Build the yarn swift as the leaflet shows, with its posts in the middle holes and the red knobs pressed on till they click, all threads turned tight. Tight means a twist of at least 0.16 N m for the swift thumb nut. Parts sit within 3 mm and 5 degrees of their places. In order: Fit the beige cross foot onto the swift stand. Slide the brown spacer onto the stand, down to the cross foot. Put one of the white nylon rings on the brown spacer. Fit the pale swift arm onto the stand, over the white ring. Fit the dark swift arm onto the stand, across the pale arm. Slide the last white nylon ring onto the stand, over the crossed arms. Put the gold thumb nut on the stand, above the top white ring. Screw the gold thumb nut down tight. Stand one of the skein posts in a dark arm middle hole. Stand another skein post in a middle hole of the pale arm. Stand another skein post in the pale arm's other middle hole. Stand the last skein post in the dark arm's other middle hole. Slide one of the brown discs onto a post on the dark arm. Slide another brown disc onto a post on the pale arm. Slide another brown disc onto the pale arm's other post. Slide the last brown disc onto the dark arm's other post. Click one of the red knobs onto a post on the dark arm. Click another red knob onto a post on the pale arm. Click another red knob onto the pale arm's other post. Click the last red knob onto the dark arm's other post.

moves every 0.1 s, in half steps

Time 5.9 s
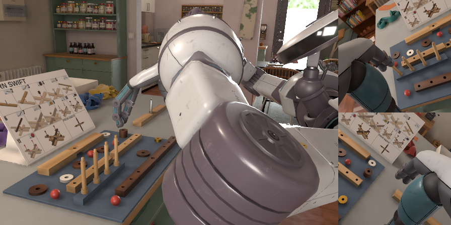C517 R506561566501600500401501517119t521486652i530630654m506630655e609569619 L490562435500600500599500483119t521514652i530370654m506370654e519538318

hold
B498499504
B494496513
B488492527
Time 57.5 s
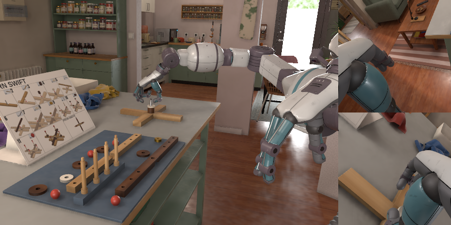C517 R477600622506600504401505516026t524526634i525591636m508554593e614543628 L560562379500600500590500545119t521514652i530370654m506370654e653538302

Rt501480518i502524519m498513538
Rt501468517i506532514m499547555
Rt500468508i508526505m501571544
Rt497481500i507512500m502552521
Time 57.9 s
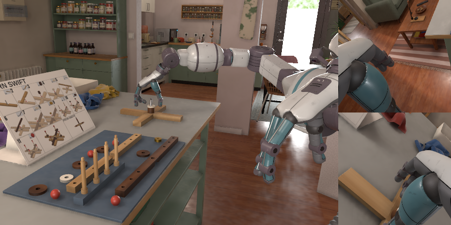C517 R477600622506600503401505516097t525494654i530625654m507598652e614543628 L560562379500600500590500545119t521514652i530370654m506370654e653538302

Rt496492498i504504499m502529502
Rt497497499m501512499
hold
Ri500501500
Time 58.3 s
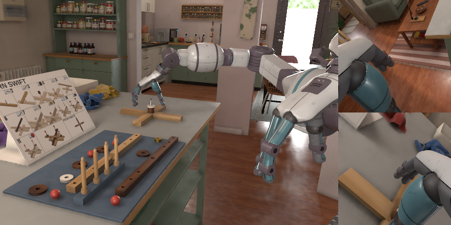C517 R477600622506600503401505516119t521486652i534629653m509629654e614543628 L560562379500600500590500545119t521514652i530370654m506370654e653538302

hold
R498500495t500507501i500494501m500497500
R495500468t500510501i500490501m500494500
R490500435t500512501i500489500m500491500
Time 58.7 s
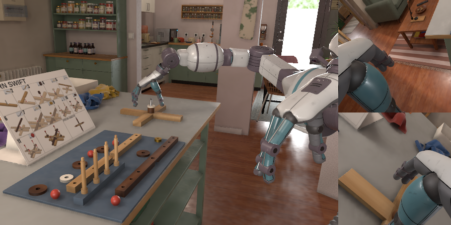C517 R477600620506600503402505516112t521492653i534623655m509627654e613543628 L560562379500600500590500545119t521514652i530370654m506370654e653538302

R484500405500500500500t500510500i500490500m500490500
R480500391500502500500t500510500i500490500m500489500
R479500384499504502500t500510500i500490500m500489500e455516494
R479500384498506504500t500511500i500489500m500489500
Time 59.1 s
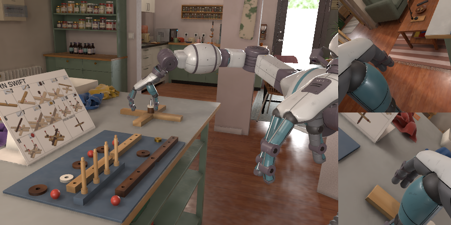C517 R473600599506600503402505518086t521505653i534610654m509613654e606544627 L560562379500600500590500545119t521514652i530370654m506370654e652538302

R479500384t500511500i500489500m500489500
R480500382499504502500t500512500i500489500m500489500
R480500382499506502500t500511500i500489500m500489500
R480500382499506502500t500509500i500490500m500489500
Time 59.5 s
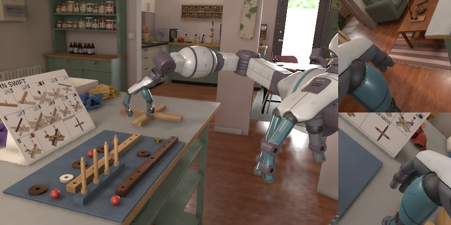C517 R469600575504600502402503522057t521519653i534596654m509599654e594548624 L560562379500600500590500545119t521514652i530370654m506370654e652538302

R480500382499506502500t500509500i500495500m500489500
R480500382498506504500t500502500i500495500m500496500
R480500382t500502500i500497500m500496500
R480500382499504502500t500499500i501500500m501500500
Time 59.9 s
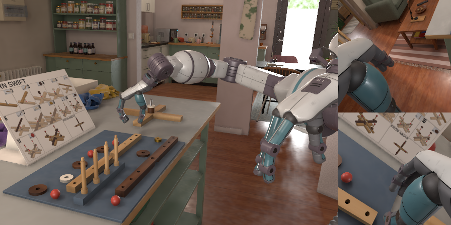C517 R465600551502600501403502526043t521526653i534588654m509590654e577557619 L560562379500600500590500545119t521514652i530370654m506370654e652538302

R480502382499506502500t500507499i500498499m500496499
R480502382499506502500t500501500i500499500m500499500e403558440
R480500382499504502500t500501500
R480498382499504502500t501508499i499496500m500497500
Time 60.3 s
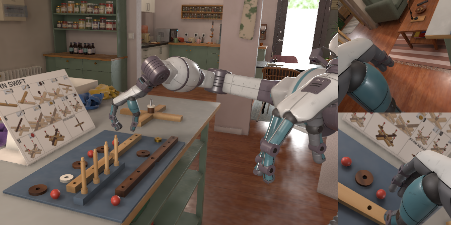C517 R461600527501600500404501529039t521528653i534587654m509588654e558569607 L560562379500600500590500545119t521514652i530370654m506370654e652538302

R483510386499504502500t500500501i500501500m500500501
R481516392501504503500t500498500
R487530420
R491538450t500498500m500501500
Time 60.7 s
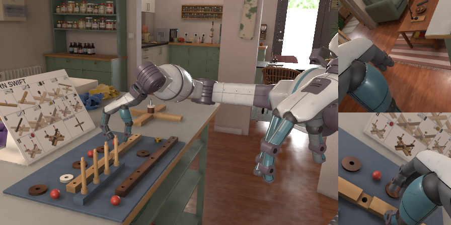C517 R457603506500600500405500532039t522529653i534588654m509587655e542579592 L560562379500600500589500545119t521514652i530370654m506370654e653538302

R497530480
hold
R500500500
hold
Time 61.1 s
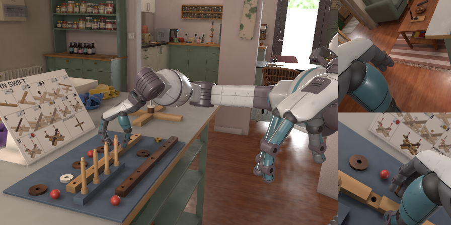C517 R456607504500600500405500532040t521528653i534588654m509588655e541581591 L560562379500600500590500545119t521514652i530370654m506370654e653538302

R500504500
R498520499
R498536499498502499500t500502500i500499500m500498500e504502505
R498540499t500505500i500496500m500494500
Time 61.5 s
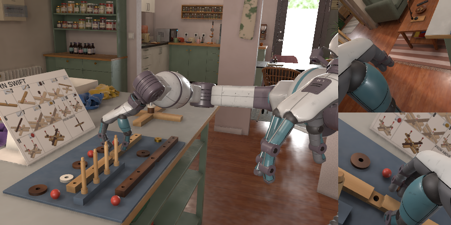C517 R456611503500600500405500532039t521528653i534588654m509588655e541581591 L560562379500600500590500545119t521514652i530370654m506370654e653538302

R497530501
R500518500t500504500i500496500m500494500
Rt500504500i500496500m500500499
Rt500504500i500496500
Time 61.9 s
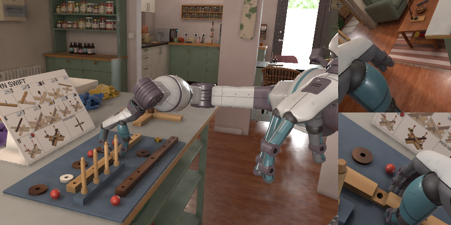C517 R456615503500600499405500532029t522533653i534583654m509582655e542582591 L560562379500600500590500545119t521514652i530370654m506370654e653538302

Rt500499500i500496500
R500500500t500506498i499497499m500496499
Rt502520494i498491497m499489497
Rt503534488i498485495m499483494
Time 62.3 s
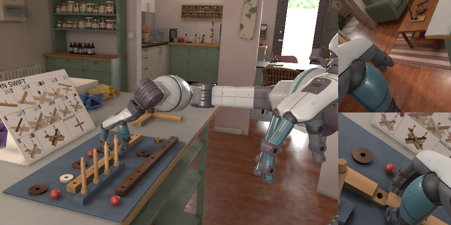C517 R456615503500600499405500532025t522536653i533581654m509581654e542582591 L560562379500600500590500545119t521514652i530370654m506370654e653538302

Rt504536486i498483494m499483493
R500496500
R502476505i498483494m499483493
R505456516
R515444547
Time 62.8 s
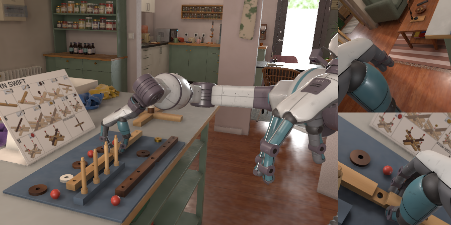C517 R456611505500600499405500533023t522537652i533581654m509581654e542581592 L560562379500600500590500545119t521514652i530370654m506370654e653538302

R526446578
R534456601
R536468609
R537476611
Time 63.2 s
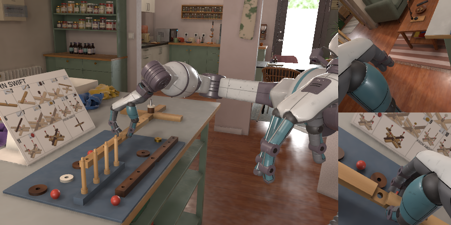C517 R463602523500600499405500532023t522537652i533581654m509581654e556572605 L560562379500600500590500545119t521514652i530370654m506370654e653538302

R535480610
R534480609
R533478611
R532478613497500501500e607436547
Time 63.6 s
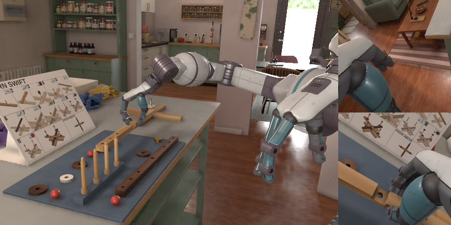C517 R470598545500600500405500532023t522537652i533581654m509581654e576558618 L560562379500600500590500545119t521514652i530370654m506370654e653538302

R530478612e604444539
R527480613e599452531
R525478614e593456526
R525480614
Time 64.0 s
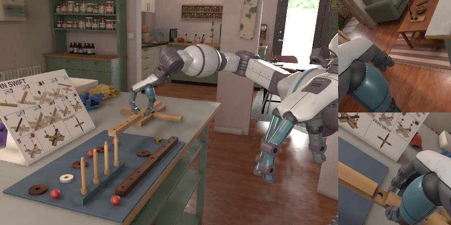C517 R475594568499600499405500532023t522537652i533581654m509581654e597547625 L560562379500600500590500545119t521514652i530370654m506370654e653538302

R523480613
R520480613
R516478613e564484508
R512480616497502501500e552492505
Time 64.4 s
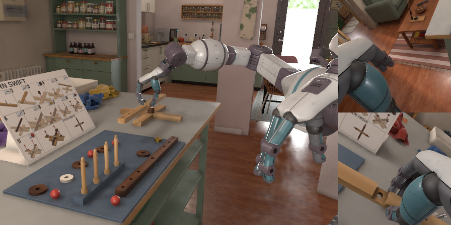C517 R480590591499600498405500532023t522537652i533581654m509581654e612541627 L560562379500600500590500545119t521514652i530370654m506370654e653538302

R508482614e545494504
R508480616e535494503
R506480615e529496502
R506480615e521502503
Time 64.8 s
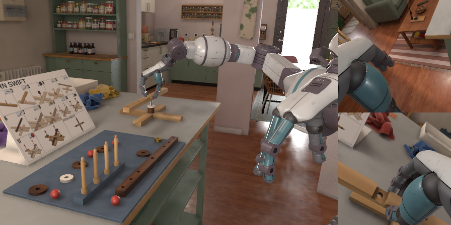C517 R481586614499600497406500533023t522537652i533581654m509581654e620540628 L560562379499600500590500545119t521514652i530370654m506370654e653538302

R507484613e512506502
R505492608e508506502
R505504596e504508502
R503518565e504510502
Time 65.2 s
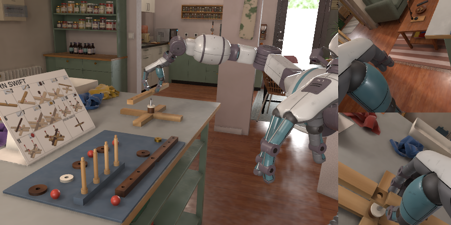C517 R482585636499600497406500533023t522537652i533581654m509581654e622542628 L560562379499600500590500545119t521514652i530370654m506370654e653538302

R501526535
R500520512
hold
hold
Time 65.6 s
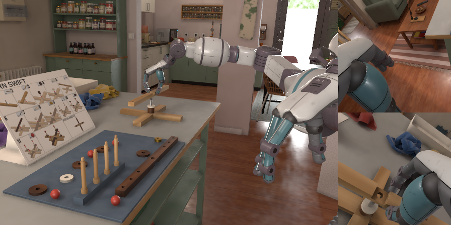C517 R483588641499600497406500533023t522537652i533581654m509581654e622543629 L560562379500600500590500545119t521514652i530370654m506370654e653538302

hold
R501502498
R500506496501500503500
R500508496503500504500t503534487m499482493
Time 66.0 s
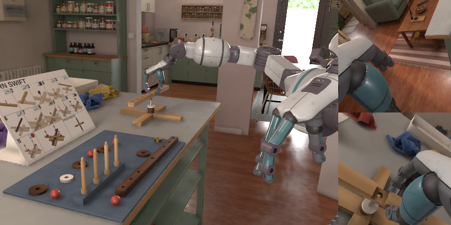C517 R483589641498600498406499533023t522537652i533581654m509581654e623543629 L560562379500600500590500545119t521514652i530370654m506370654e653538302

R501508498
R502510501
R500510500
R500512500
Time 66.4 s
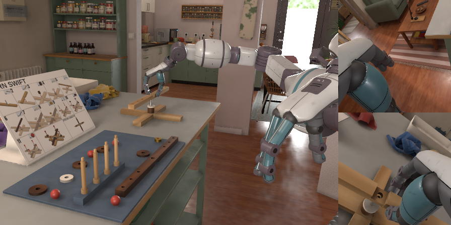C517 R483591641497600499406498533023t522537652i533581654m509581654e623543629 L560562379500600500590500545119t521514652i530370654m506370654e653538302

R500510500
R500510500
R500510500
R500512500
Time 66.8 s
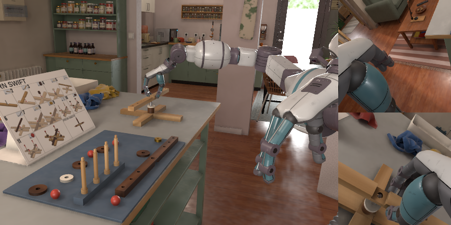C517 R483594641497600499406498533023t522537652i533581654m509581654e623543629 L560562379500600500590500545119t521514652i530370654m506370654e653538302

R500512500
R501510498
R501510498
R500510500
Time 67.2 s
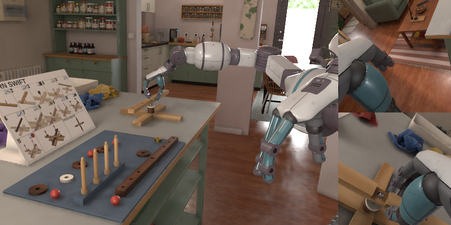C517 R483596641497600499406498533023t522537652i533581654m509581654e624543629 L560562379500600500590500545119t521514652i530370654m506370654e653538302

R500512500
R500512500
R501510498
R501510498
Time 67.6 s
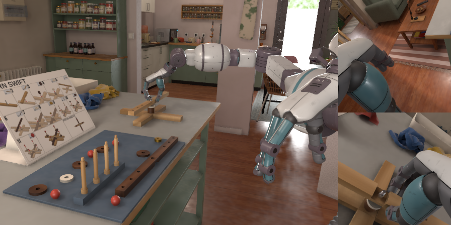C517 R483599641497600499406498533023t522537652i533581654m509581654e624543629 L560562379500600500590500545119t521514652i530370654m506370654e653538302

R500510500
R500510500
R500506500
hold
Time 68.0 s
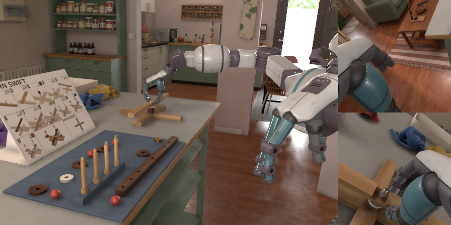C517 R483601641497600499406498533023t522537652i533581654m509581654e624543629 L560562379500600500590500545119t521514652i530370654m506370654e653538302

hold
Rt501524492i499488496m500487495
Rt500507498i500496499m500496499
Rt500499500i500501500m499500500
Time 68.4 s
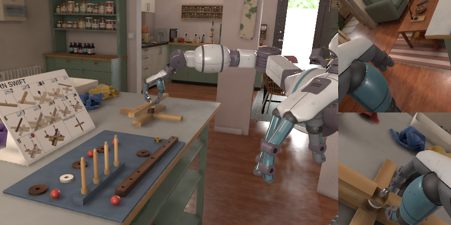C517 R483601641497600499406498533024t521536653i534581654m509581654e624543629 L560562379500600500590500545119t521514652i530370654m506370654e653538302

Rm499501500
Ri500501500m500501500
R501494498t500500499i500501500m500501500
R501468494t500498500i500503500m500503500
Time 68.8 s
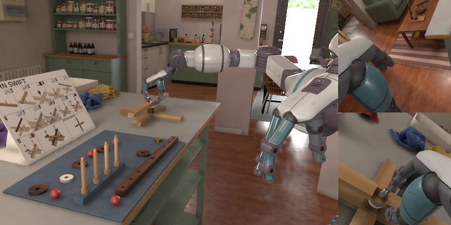C517 R483600640497600499406498533028t521534653i534583654m508583654e624543629 L560562379500600500590500545119t521514652i530370654m506370654e652538302

R501440485t500493500i500506500m500506500e500496500
R502426455e498492499
R502430426t500496500i500502500m501502500e496488498
R502452401501500498500e493484496
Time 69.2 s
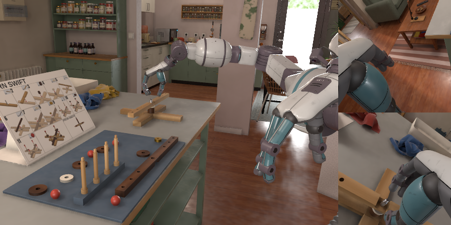C517 R483587632497600499406497533040t521528653i534589654m509589654e624542629 L560562379500600500590500545119t521514652i530370654m506370654e653538302

R502476387e489486496
R503498381t500500501e486492497
R505508382e483494498
R504512384498502499500e476498498
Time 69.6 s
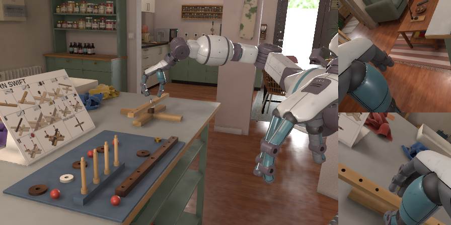C517 R484585609497600499406498533040t521528653i534588654m509588654e622539628 L560562379500600500590500545119t521514652i530370654m506370654e652538302

R502514383e467502498
R502514380e459506496
R502514380e455508496
R503514381501500498500e444514494
